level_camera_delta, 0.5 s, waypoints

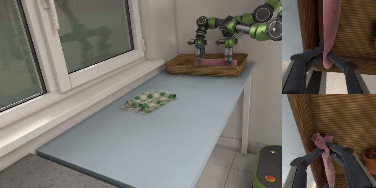R 352 360 1467, 0 100 0, 53 0 85, 1, tips 0 -19 143, 12 -2 145, -12 0 145. L 510 361 1369, 0 100 -1, 53 0 85, 7, tips 0 2 144, 12 -22 146, -12 -22 146. Base. Camera 1231, -4 35 94, 99 12 0

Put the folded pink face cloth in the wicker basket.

R535532556500500500499t500514495i500488493m500489493 L535532556501500500493t500483491i500513496m500513496 B500500500
